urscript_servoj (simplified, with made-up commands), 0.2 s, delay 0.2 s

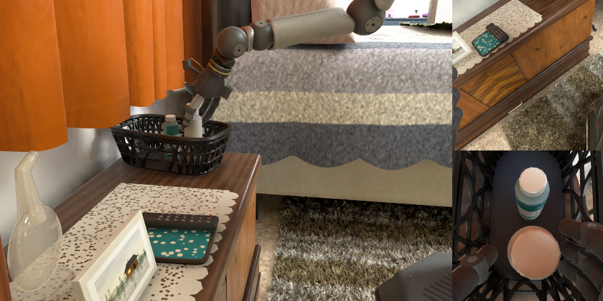R joints -4 29 20 80 -15 -62 145, 464 -644 139, 24 -44 -86, -82 -56 5, 60, tips 0 -39 145, 23 38 146, 0 39 147, -23 38 146. L joints -18 37 -15 122 -47 -15 90, 364 61 254, 34 -77 -55, -92 -17 -35, 126, tips 0 76 145, 23 -74 147, 0 -74 147, -23 -74 147. Torso joints 695. Camera 1036 353 414, -54 -79 -31, -83 56 0
right: servoj([-0.0718, 0.4975, 0.3414, 1.3890, -0.2547, -1.0863, 2.5271])
right: rq_move(133)
right: set_thumb([0.000, -0.039, 0.145])
right: set_index([0.023, 0.038, 0.146])
right: set_middle([0.000, 0.039, 0.147])
right: set_ring([-0.023, 0.038, 0.146])
left: servoj([-0.3209, 0.6454, -0.2609, 2.1376, -0.8130, -0.2653, 1.5646])
left: rq_move(0)
left: set_thumb([0.000, 0.076, 0.145])
left: set_index([0.023, -0.074, 0.147])
left: set_middle([0.000, -0.074, 0.147])
left: set_ring([-0.023, -0.074, 0.147])
set_torso([0.695])

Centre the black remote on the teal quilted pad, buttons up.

right: servoj([0.0027, 0.4136, 0.6038, 1.5491, -0.5713, -1.2996, 2.4457])
right: rq_move(132)
right: set_index([0.023, 0.039, 0.146])
right: set_middle([0.000, 0.039, 0.146])
right: set_ring([-0.023, 0.039, 0.146])
left: servoj([-0.3197, 0.6464, -0.2601, 2.1405, -0.8149, -0.2666, 1.5688])
set_torso([0.694])
